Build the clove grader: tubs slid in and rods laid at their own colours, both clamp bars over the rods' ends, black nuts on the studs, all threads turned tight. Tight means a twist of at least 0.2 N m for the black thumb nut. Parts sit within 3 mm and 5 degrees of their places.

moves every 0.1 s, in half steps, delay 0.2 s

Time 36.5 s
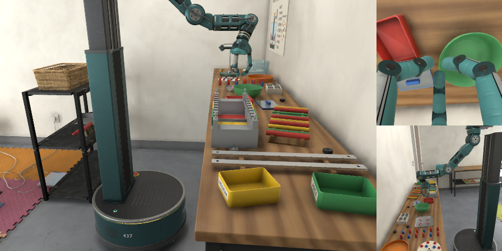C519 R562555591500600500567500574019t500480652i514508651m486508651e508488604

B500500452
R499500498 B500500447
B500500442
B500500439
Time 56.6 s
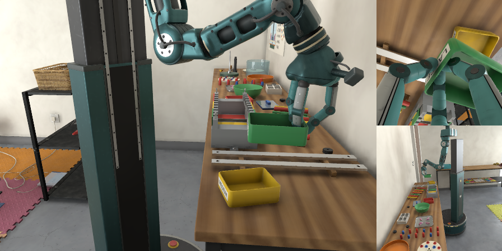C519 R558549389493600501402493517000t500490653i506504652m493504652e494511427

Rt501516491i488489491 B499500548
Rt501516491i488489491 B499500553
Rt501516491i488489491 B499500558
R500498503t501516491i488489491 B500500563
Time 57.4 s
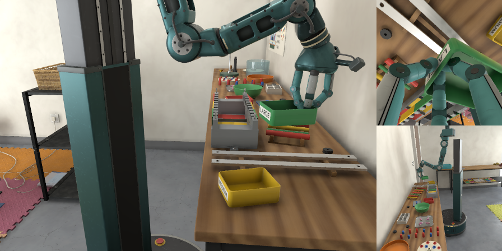C519 R575549427493600499402493482000t500490653i506504652m493504652e500511439

Rt501516491i488489491 B499500579
Rt501516491i489489491m514492491 B499500581
Rt501516491i489489491 B499500584
Rt501516491i489489491 B499501585
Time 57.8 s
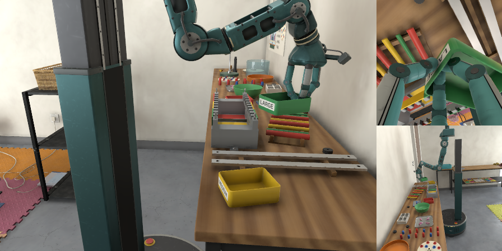C519 R577549454493600497409493459000t500490653i506504652m493504652e502511448

Rt501516491i489488491 B499501586
Rt501516491i489488491 B499501587
Rt501516491i489488491 B499501587
Rt501517491i489488491 B499501587
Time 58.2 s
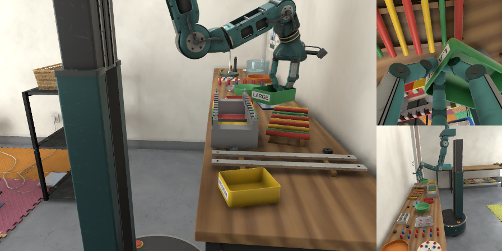C519 R574549480494600496420493440000t500490653i506504652m493504652e502511459

Rt501517491i489488491 B499501586
Rt501517491i489488491m513492492 B498501584
Rt501517491i489488491 B498501583
Rt501517490i489488491 B499501581
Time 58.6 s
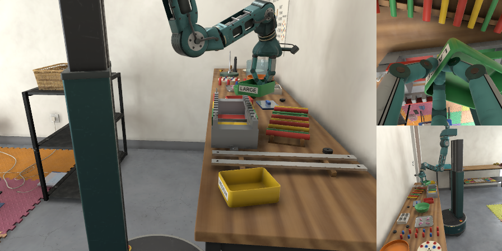C519 R563549508496600494438493421000t500490653i506504652m493504652e499511469

Rt501517490i489488491 B499501579
Rt501517490i489488491 B499501575
Rt501517491i489488492 B499501572
Rt501517491i489488492 B499501569
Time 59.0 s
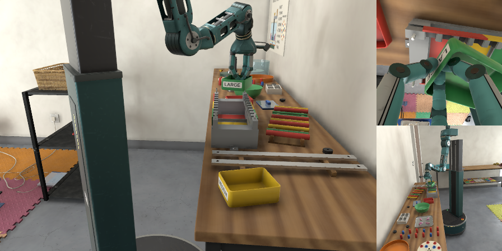C519 R545549533497600493461493408000t500490653i506504652m493504652e494511478

Rt501517490i489488491 B499502565
Rt501517491i489488491 B499502560
Rt501517491i489488491 B499502555
Rt501517491i489488491 B499502551
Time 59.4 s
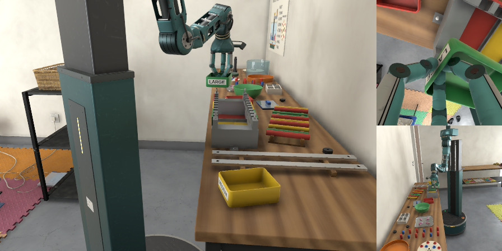C519 R527549548499600493480493402000t500490653i506504652m493504652e488511484

Rt501517490i489488491 B499502547
R501500498t501517490i489488491 B499502541
Rt501517490i489488491 B499502535
Rt501517490i489488491 B499502529
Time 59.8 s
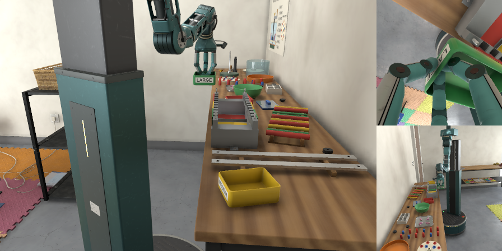C519 R513549557500600493495493400000t500490653i506504652m493504652e484511488

Rt501517490i489488491m513493492 B498502523
Rt501517490i489487491 B498502517
R501500498t501517490i489487491 B498502512
Rt501517490i489487491 B498502507
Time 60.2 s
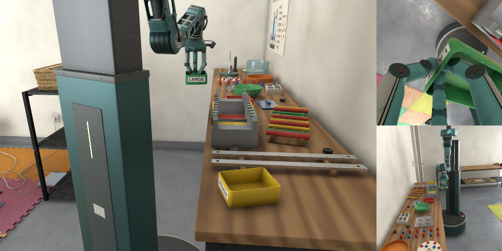C519 R506549560500600493501493400000t500490653i506504652m493504652e481511489

Rt501517490i489487491 B495502502
Rt501517490i489487491m512493492 B486502500
Rt501517490i489487491 B474502502
Rt501517490i489487491 B462501510
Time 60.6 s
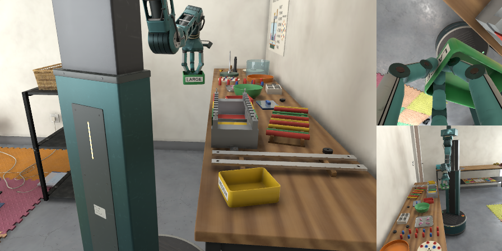C519 R505550560500600493502493400000t500490653i506504652m493504652e480511487

Rt501517490i489487491 B452500514
Rt501517490i489487491 B444500513
R497496497t501517490i489487491 B438499511
Rt501517490i489487491 B435499510
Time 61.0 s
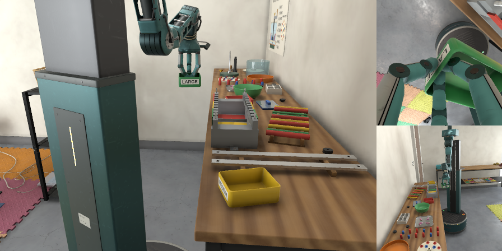C519 R497550545500600493501493400000t500490653i506504652m493504652e469511471

Rt501517490i489487491 B434499508
Rt501517490i489487491 B436499507
Rt501517490i489487491 B438498506
Rt501517490i489487491 B444498505
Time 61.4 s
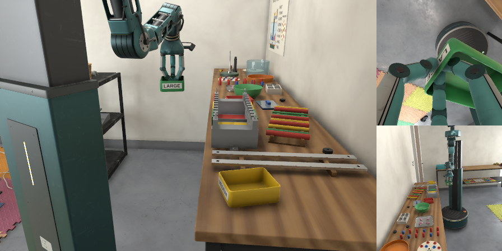C519 R480549522500600493501493400000t500490653i506504652m493504652e453511448

Rt501517490i489487491 B451498503
Rt502517490i489487491 B462498502
Rt502517490i489487491 B472498501
Rt502517490i489487491 B484498499
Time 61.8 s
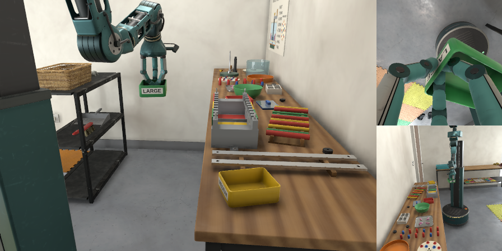C519 R466549503500600493502493400000t500490653i506504652m493504652e441511431

Rt502517490i489487491
Rt502517490i489487491
Rt502517490i489487491
Rt502517491i489487491
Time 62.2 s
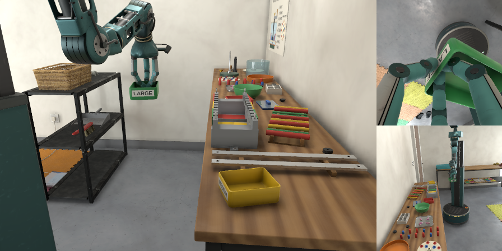C519 R463549498500600493502493400000t500490653i506504652m493504652e439511427

Rt502517491i489487491
Rt502517490i489487491
Rt502517490i489487491
Rt502517490i489487491
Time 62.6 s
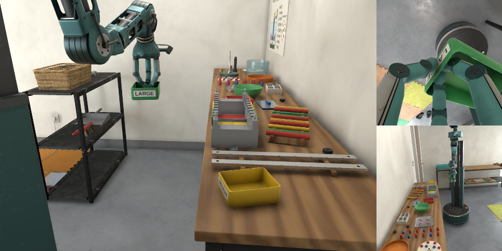C519 R463549498500600493502493400000t500490653i506504652m493504652e439511427

Rt502517491i489487491
Rt502517491i489487491
R503502497500496500500t502517491i489487491 B500500500
R508506491500486500500t502517490i489487491
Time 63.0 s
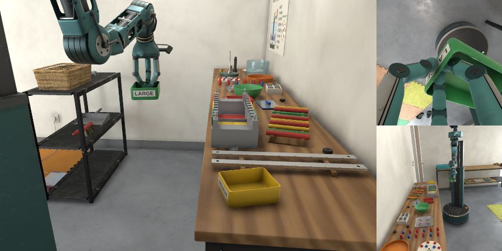C519 R463549499500600493502493400000t500490653i506504652m493504652e439511427

R516514485500474500500t502517490i489487491
R526524477500460500500t500515492i485491489m515491490
R531530471500450500500
R534532468500446500500
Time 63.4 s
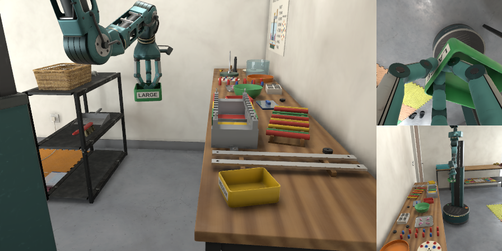C519 R467552496501600493521493402000t500490653i506504652m493504652e440511426

R535532470500444500500
R536532468500442500500
R536532468500442500500
R535532470500442500500
